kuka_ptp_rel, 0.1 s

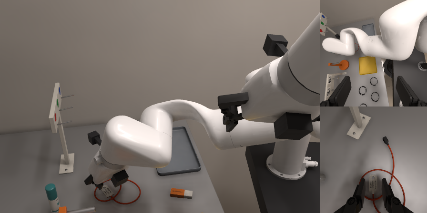R joints -96 -60 106 103 39 51 54, 619 -147 53, 28 -36 -89, -79 -61 0, 35. L joints 38 -43 -3 125 20 72 -55, 300 80 407, 14 -54 -83, -99 -7 -12, 89. Camera 439 523 719, 4 -84 -54, -100 -4 -1

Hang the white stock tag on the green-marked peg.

R: PTP_REL {A1 -0.42, A2 -0.40, A3 0.61, A4 0.02, A5 0.41, A6 -0.58, A7 -0.08}
R: GRIP(31.4)
